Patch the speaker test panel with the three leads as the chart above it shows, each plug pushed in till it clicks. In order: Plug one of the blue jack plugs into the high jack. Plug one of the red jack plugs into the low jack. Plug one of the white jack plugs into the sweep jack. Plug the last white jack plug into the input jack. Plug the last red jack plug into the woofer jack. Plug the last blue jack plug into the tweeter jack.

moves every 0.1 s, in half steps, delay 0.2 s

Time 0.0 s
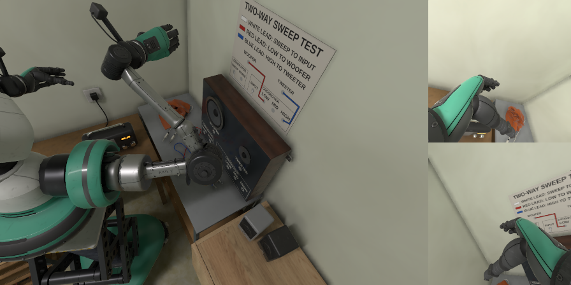C552 R461575409476539589589472536096t515488623i521606624m504606625r487607622l472604602e506617322 L375618409571543555566487426096t515512623i521394624m504394625r487393622l472396602e281631366

hold
B500500498
B500499493
B500498485
B500498477
B500497470
B500496463
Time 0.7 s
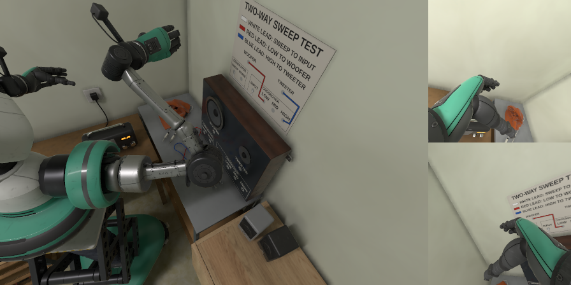C552 R463575408478539589590472534096t515488623i521606624m504606625r487607622l472604602e507617319 L377618409572543554564487424096t515512623i521394624m504394625r487393622l472396602e282631368

B500495456
B500495448
B500494442
B500494436
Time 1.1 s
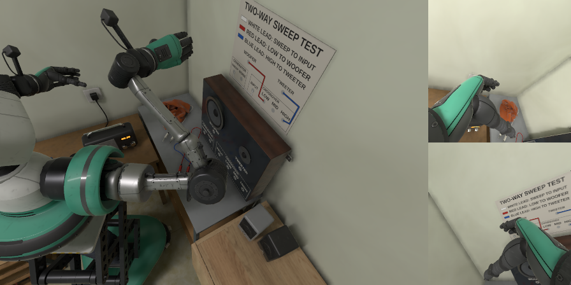C552 R474575399487539591593472525096t515488623i521606624m504606625r487607622l472604602e509617307 L389618409577543546556487418096t515512623i521394624m504394625r487393622l472396602e290631378

B500493431
B500493426
B500492422
B500492419
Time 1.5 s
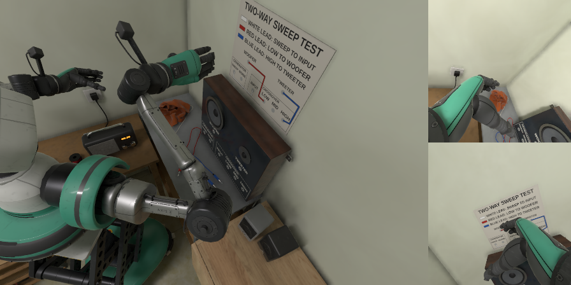C552 R492575381503539592596472508096t515488623i521606624m504606625r487607622l472604602e510617284 L409619406584543532541487410096t515512623i521394624m504394625r487393622l472396602e307631393

B500491416
B500491413
B500491411
B500491411
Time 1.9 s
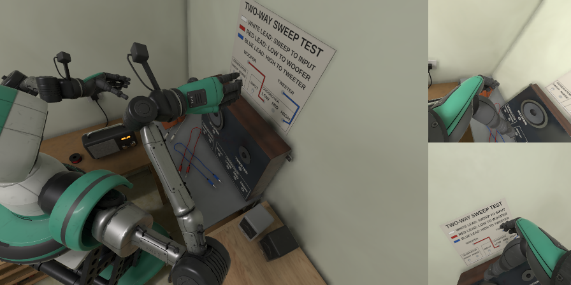C552 R510575354524539589595472486096t515488623i521606624m504606625r487607622l472604602e505617256 L435619397589543512519487403096t515512623i521394624m504394625r487393622l472396602e332631408

B500491411
B500491411
B500491411
B500491413
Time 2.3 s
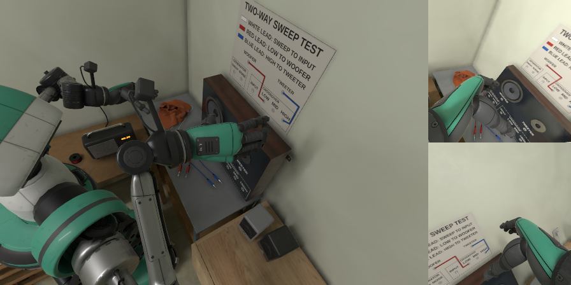C552 R522575316548539578587472460096t515488623i521606624m504606625r487607622l472604602e487617220 L462619378589543486491487401096t515512623i521394624m504394625r487393622l472396602e371631418

B500491416
B499492420
B500492424
B500493428
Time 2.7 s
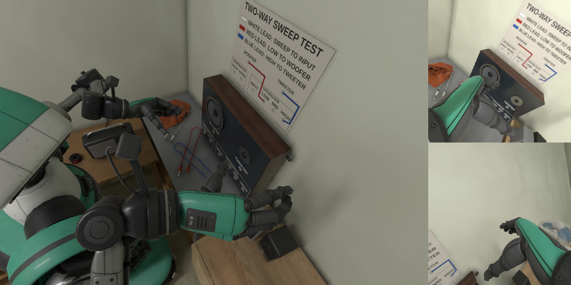C552 R524575285564539566577472442096t515488623i521606624m504606625r487607622l472604602e472617202 L479619359584543467470487406096t515512623i521394624m504394625r487393622l472396602e394631418

B500493433
B500494438
B500494444
B500495450
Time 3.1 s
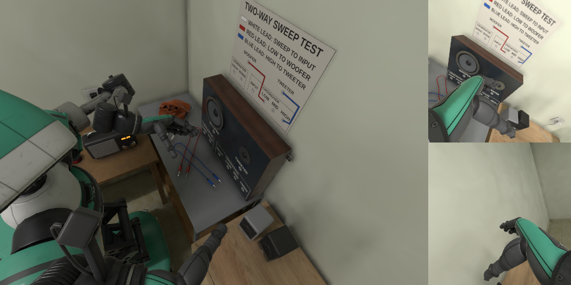C552 R520575256576539552563472428096t515488623i521606624m504606625r487607622l472604602e452617185 L491619337576543451451487414096t515512623i521394624m504394625r487393622l472396602e420631412

B500495457
B500497465
B500497472
B500498480
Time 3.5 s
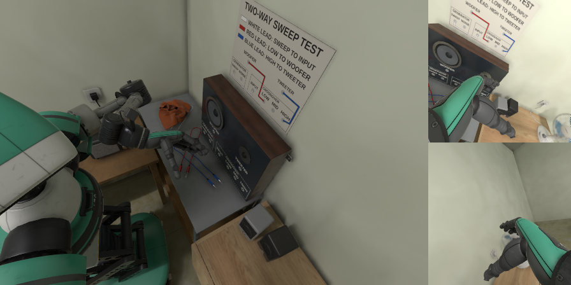C552 R513575236583539540552472419096t515488623i521606624m504606625r487607622l472604602e436617176 L496618321568543440439487422096t515512623i521394624m504394625r487393622l472396602e437631406

B500499487
hold
hold
hold
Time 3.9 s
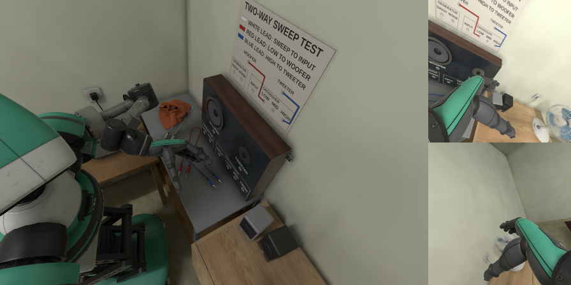C552 R509575228585539535547472416096t515488623i521606624m504606625r487607622l472604602e428617173 L498618314564543436434487426096t515512623i521394624m504394625r487393622l472396602e444631402

hold
hold
hold
Li499500500m500508500r500503501
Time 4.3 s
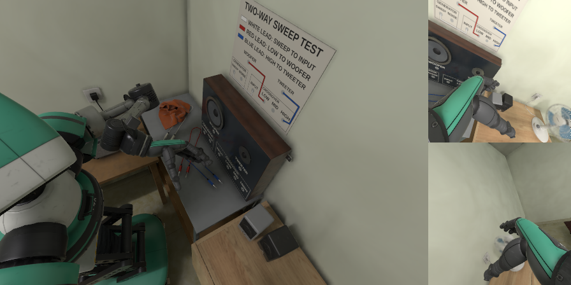C552 R509575228585539534547472416096t515488623i521606624m504606625r487607622l472604602e428617173 L498618314564543436434487426096t515512623i521394624m504394625r487393622l472396602e445631402

Li497500500m500530494r500525500l501510505
Li495500500m501553474r501555484l504540505
Li495500500m502551453r502559458l507562484
Lm502531457r502539446l506552457
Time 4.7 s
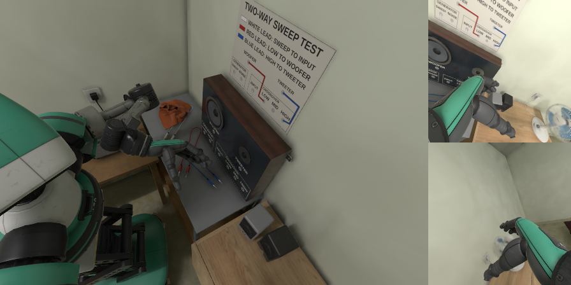C552 R509575228585539534547472416096t515488623i521606624m504606625r487607622l472604602e428617173 L498618314564543436434487426093t515512623i519394624m504414623r487409623l472401605e444631402

Lm501510475l503525456
Lr501502484l500503473
Lm500500498r501500496l500500493
Lm500500499l501500498
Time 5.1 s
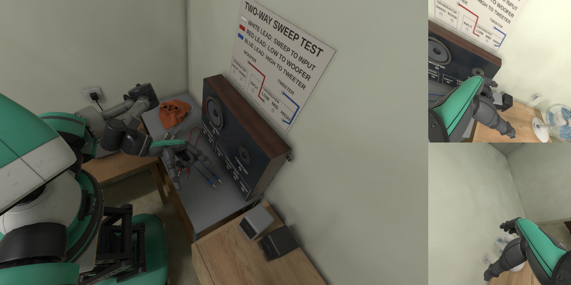C552 R509575228585539534547472416096t515488623i521606624m504606625r487607622l472604602e428617173 L498618314564543436434487426072t515512623i515395624m506456576r490460568l479462566e444631402

Ll501500498
R502500502500498500500t500504501i500496501m500496500r500496500l500497502 L500502502t500496501i500510502l500499497
R506504509496494501500t500510501i500490501m500490500r500490500l500493504 L501508506502500502500t500490501i500515501
R514510518494488501500t500511501i500488501m500488500r500488500l500491504 L500520512505502503500t500489501i500516497
R526516532489480504500t500513500i500488500m500488500r500488500l501491504 L502534522507502505500t500488500i500512491
R536524542485470505500t500512500i500489500m500488500r500488500l501492503 L504548530509504506500t500490495i501511483
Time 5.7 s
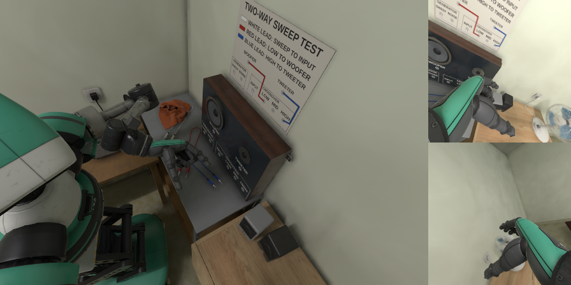C552 R509575229585540535548471417094t515492624i521601625m504602625r488602622l472601604e428618173 L498619314563544436434487426063t515508624i515404625m506457575r491460566l479461560e444631402

R545532555481462508500t500512500i500489500m500488500r500488500l500491502 L505562540512504508500t500488488i501511486
R551544566479456508500t500513500i500489500m500488500r500488500l500488501 L507574548514504510500t500488484i501510492e445528543
R554556571477454508500t500512500i500489500m500488500r500488500l500486501 L506584556516504511500t500490487i501510498e435526545
R548568574477454506500t500510500i500488500m500488500r500488500l500487500 L507592558516506511500t501489493i501511500e430524541
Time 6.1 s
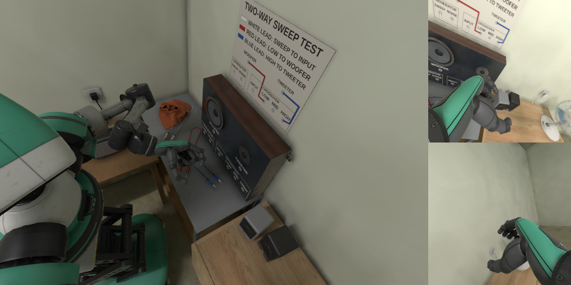C552 R516581238575547547564466431063t515508624i521585626m504586625r488586622l473590609e432620173 L499629320560550438433489427038t516492620i516422610m506457575r491460566l478461560e438636408

R542578572479458506500t500509500i500488500m500488500r500488500l500488500 L507594560519506513500t501490497i500505500e432524537
R533588569481462506500t500509500i500489500m500489500r500489500l500490500 L507594560519506513500t502490499i501505500e434520531
R527596566485466505500t500509500i500494500m500495500r500495500l500495500 L507594560519506513500t500499499i500501499e437516524
R520604563487470505500t500503500i500496500m500496500r500497500l500497500 L507596560519504513500t500501499i501504498m500500498r500499498l501500499e446510518
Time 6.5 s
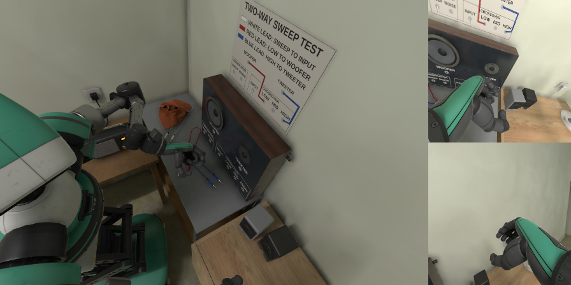C552 R525595253555559559583461461035t515521624i521571626m504571625r488571622l473573609e433618174 L500648332553562442431492428019t516479607i517433608m506457574r491460566l478461560e425641416

R518606562487472505500t500501500m500499500 L507594560519504513500t500501500i500501500m500499500r499500500l501500500
R518608562485472505500t500503499i500497499m500497499 L507594558519506513500t500497500m500500501
R516606564485472505500t500501500i500500499m500499500 L507594560517506513500t501496500m500500501r500500501
R516606566487472505500t500502500i500501500 L507596560517506513500t501495500
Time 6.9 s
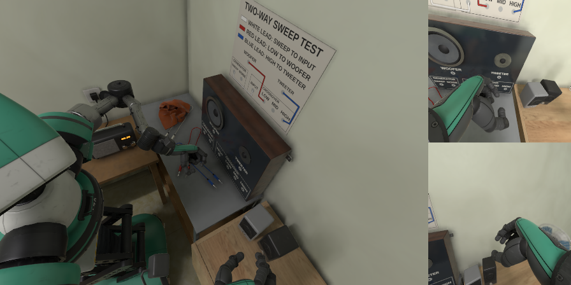C552 R529615266539567563591462484022t515527625i521564626m504565625r488565622l472567609e436616175 L501668344545573449429495430015t517476606i518436607m506457573r490460565l479461559e413644421

R516606566487472505500 L507596560519504513500t500498499i500504499m500500499r500500499
R516608564487470505500 L509596557518504511500t500500501i500501500m500499500r500500499
R511610559485468505500 L509596557519504513500t500499500i500502500m500499500
R506610556485468507500 L509592557519506513500i500499500m500500501r500500501e498508498
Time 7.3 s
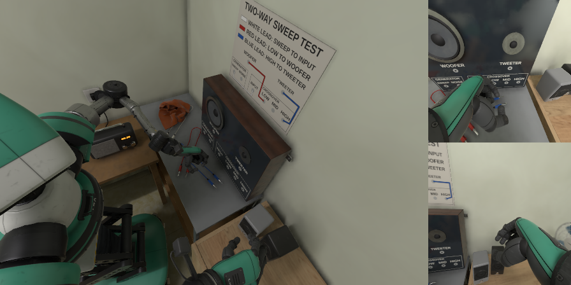C552 R532637278525575562593464506020t515529624i521564625m504564625r488565622l472567609e443604181 L503688356536583457426497433010t518471606i518436608m506457574r490460566l479461560e407646422

R499610551483466507500 L508584551516506511500e502508498
R492612546483462505500 L505574546514504510500i500499500e504510497
R485616539481460506500 L503562538512502508500e506512497
R482614532479460506500 L504548530509502506500
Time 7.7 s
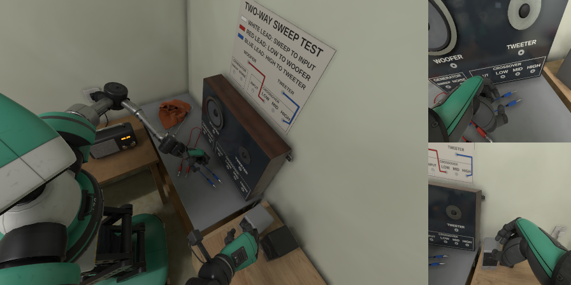C552 R533660289507582557591471531019t515530624i521564625m504564625r488565622l472567609e458599193 L504707368527590467423499436009t518470606i518436608m506456574r490460566l479461560e406648421

R479604528479460506500 L504532520507502503500
R478592522483464507500e551504578 L500518512
R479576518487470507500e541516557 L499506504502500500500
R484558511489478504500e529520535
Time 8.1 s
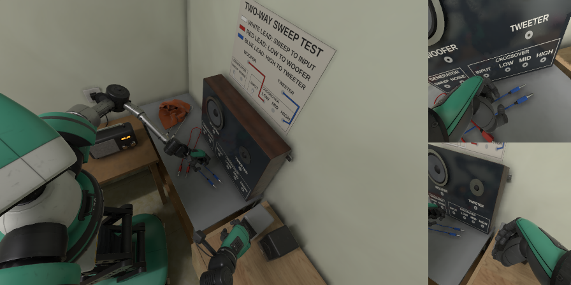C552 R529683295489589544579481558019t515530624i521564625m504564625r488565622l472567609e470594211 L505718375522594472422500437009t518470606i518436608m506457575r490460567l479461560e407651421

R489540508492484501500e520520521
R493524505496492501500e511516506
R496510503498496500500e505506503
Re500500498
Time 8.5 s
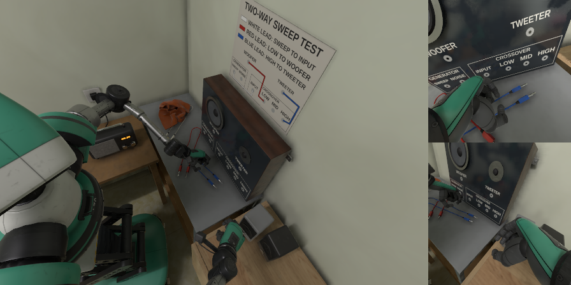C552 R525696298479592534568489573019t515530624i521564625m504564625r488565622l472567609e477598220 L505719375522594473422500437009t518470606i518436608m506457575r490460567l479461560e407651421

hold
L500500500
L504504497
L511514492502496500500
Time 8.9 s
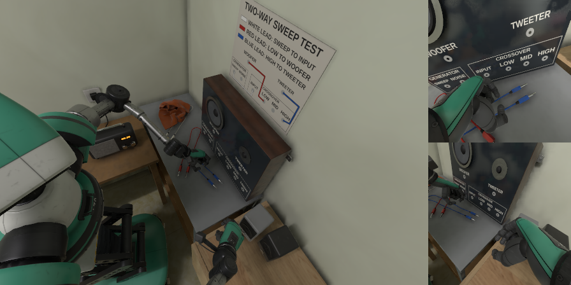C552 R525697298479592532567489574019t515530624i521564625m504564625r488565622l472567609e478599220 L505719375522594473422500437009t518470606i518436608m506457575r490460567l479461560e407651421

L519528484504494497500
L530546474505490495500
L535558469505488493500
L529558472505490495500
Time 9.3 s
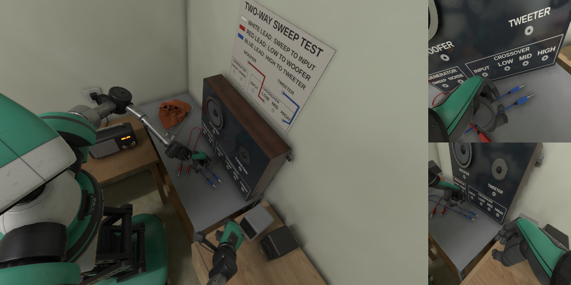C552 R525697298479592532567489574019t515530624i521564625m504564625r488565622l472567609e478599220 L508723373524594475424502435009t518470606i518436608m506457575r490460567l479461560e412656418

L517552483504494497500
L507546495
L502538500t500496500i500504500
L500526500t500495500i500505500e507506495
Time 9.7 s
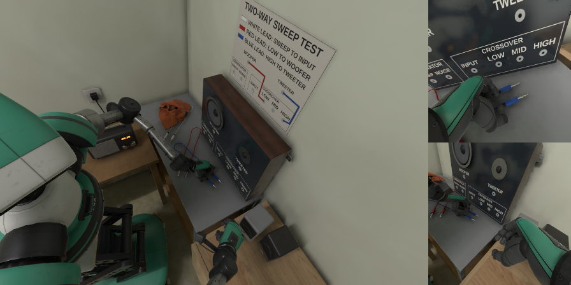C552 R525697298479592532567490574019t515530624i521564625m504564625r488565622l472567609e478599220 L513733369527594479428506431009t518470606i518436608m506457575r490460567l479461560e418662413

L500514500
Li501505500
L498506502i501505500
Lt499499501i500505500
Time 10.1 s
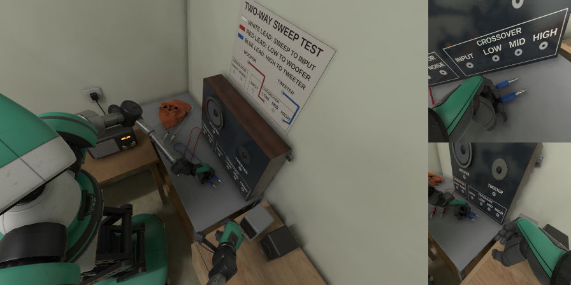C552 R525697298479592532567489574019t515530624i521564625m504564625r488565622l472567609e478599220 L513738368528594479428506431003t518466605i518440608m506457574r490460567l479461560e419664412

Lt499498502i500505500
Li500503500
Lt499501501i500502499r500500499
Lt500497498i501505496m500500498r500500498l500500498
